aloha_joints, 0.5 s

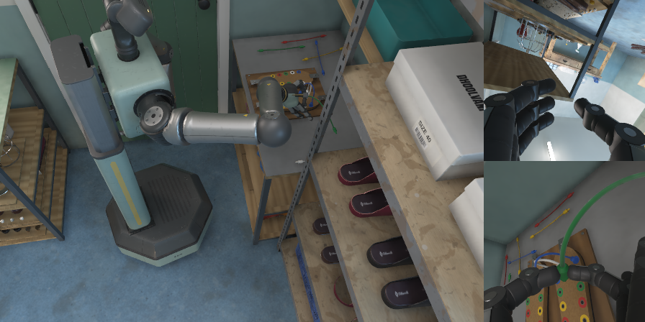R joints 114 42 -125 120 -38 -46 -78, 663 -167 951, 85 8 -52, -30 -75 -60, 6, tips 0 -14 129, 23 88 141, 0 10 132, -23 77 145. L joints 36 27 -138 66 -68 43 -126, -80 305 564, -99 -9 -6, 11 -95 -30, 22, tips 0 21 145, 23 -19 147, 0 -19 147, -23 -19 147. Torso joints 640. Base. Camera -56 -980 2089, 26 47 -84, 90 -43 4
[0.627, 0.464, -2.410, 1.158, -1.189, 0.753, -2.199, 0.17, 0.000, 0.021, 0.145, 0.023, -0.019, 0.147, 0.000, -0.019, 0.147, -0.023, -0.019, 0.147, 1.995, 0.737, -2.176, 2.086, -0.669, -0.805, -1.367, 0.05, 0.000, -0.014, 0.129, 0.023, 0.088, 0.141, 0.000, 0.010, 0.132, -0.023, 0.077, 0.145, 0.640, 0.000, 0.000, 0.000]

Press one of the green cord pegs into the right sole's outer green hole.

[0.626, 0.464, -2.409, 1.158, -1.187, 0.751, -2.198, 0.17, 0.000, 0.021, 0.145, 0.023, -0.018, 0.147, 0.000, -0.018, 0.147, -0.023, -0.018, 0.147, 1.720, 0.335, -2.152, 1.764, -0.963, -1.087, -1.350, 0.00, 0.000, 0.010, 0.108, 0.023, 0.089, 0.141, 0.000, -0.026, 0.095, -0.023, 0.077, 0.145, 0.640, 0.000, 0.000, 0.000]
